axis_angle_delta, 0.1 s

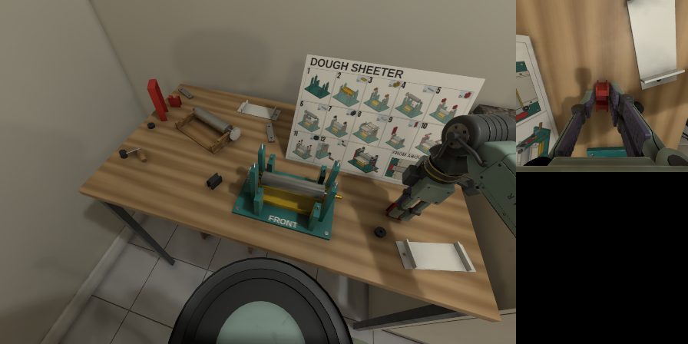R 516 -355 841, 0 0 -100, -94 33 0, 26. Base. Head 2 52. Camera 231 2 1340, 62 2 -79, 3 -100 0

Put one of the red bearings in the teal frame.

position: 0.0 0.0 0.0; rotation: -0.04 -0.98 -0.18 0.1; gripper: 1.0
